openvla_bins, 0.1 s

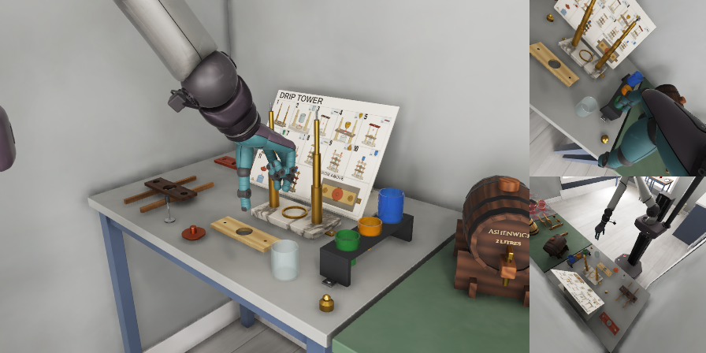R 0 27 781, 8 94 32, 61 -30 73, 83, tips 15 -2 125, 23 95 125, 6 96 125, -10 40 66, -22 39 60. Base. Camera 526, -4 -93 -36

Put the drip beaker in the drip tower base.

133 137 143 127 125 126 219 128 128 128 128 128 128 128 128 128 128 128 128 128 128 128 128 128 128
